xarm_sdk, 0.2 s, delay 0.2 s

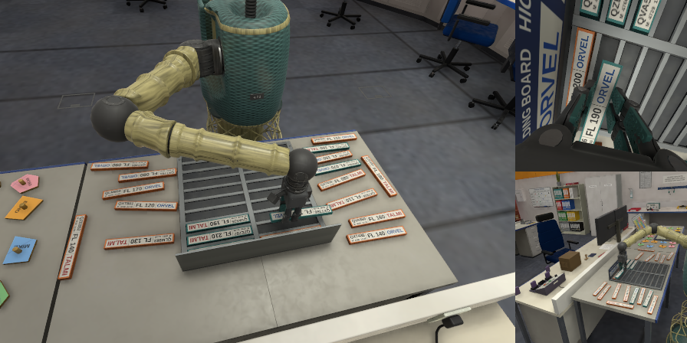R 726 -26 75, 1 0 -100, -100 7 -1, 29. Base. Camera 1127 -272 817, -61 20 -77, 25 97 5
arm.set_servo_cartesian([726.1, -25.9, 75.5, -179.5, 0.3, -94.0])
arm.set_gripper_position(222)
base.move(0.0, 0.0, 0.0)

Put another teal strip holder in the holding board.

arm.set_servo_cartesian([731.2, -65.8, 60.0, -179.9, -0.2, -91.9])
arm.set_gripper_position(149)
base.move(0.1, 0.0, 0.0)
